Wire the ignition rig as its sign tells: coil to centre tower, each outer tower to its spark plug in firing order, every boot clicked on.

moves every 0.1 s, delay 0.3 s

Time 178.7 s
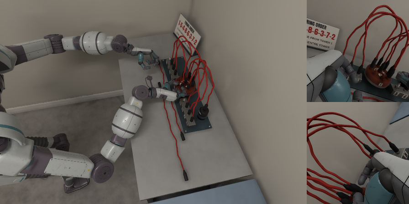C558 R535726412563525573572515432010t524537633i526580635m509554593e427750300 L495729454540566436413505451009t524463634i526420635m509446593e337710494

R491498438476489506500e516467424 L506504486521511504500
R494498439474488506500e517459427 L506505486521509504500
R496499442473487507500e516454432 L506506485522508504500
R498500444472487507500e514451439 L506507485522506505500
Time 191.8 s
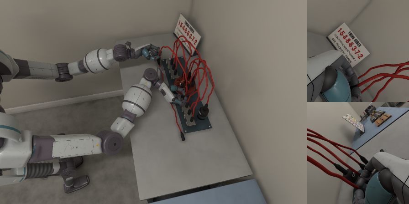C558 R546738403595532507503513401000t524544633i527570636m509556579e441731332 L507721471588525459461487409000t523454633i527429636m509444578e343746461

Rt504526486
hold
R499514500t503524487i503479486
R499510500t501513493i501489492m500499505
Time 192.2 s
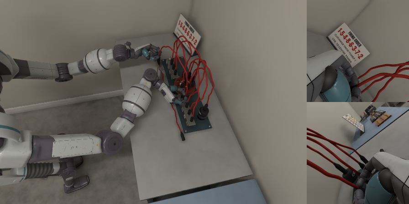C558 R546738404595532507503513401000t525544633i528570636m509556579e441731333 L507721471588524459461487409000t523454633i527429636m509444578e342746461

R499505500t500500499i499502498m500498509
R499501500t500494500i499508499m500500508e502499498
R498499500t501493501i499509500m500501508e502498497
R498496500t499494501i498507500m500500506
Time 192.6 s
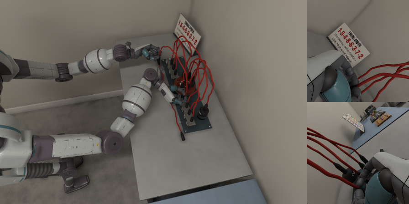C558 R546738404594532507503513401000t524544632i527571635m509555584e441731333 L507721471588525459461487409000t523454633i527429636m509444578e342746461

R493495499t499498501i499503501
R485495499i500500501e490512499
R478493498t500501500i500498500e481521499
R472492496500497499500e476526495
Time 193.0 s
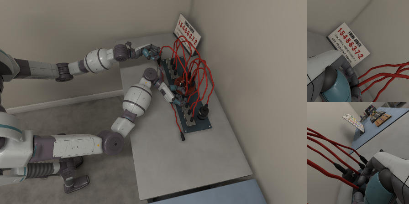C558 R545738404594533507503513401010t524537633i526580635m509555592e441731332 L507721471588525459461487409000t523454633i527429636m509444578e343746461

R474492493500492498500e481525478
R481495491501483498500e487524457
R488498490501476498500e485527446 L502501495500499500500
R491498490501472498500e484523441 L507498486500496500500
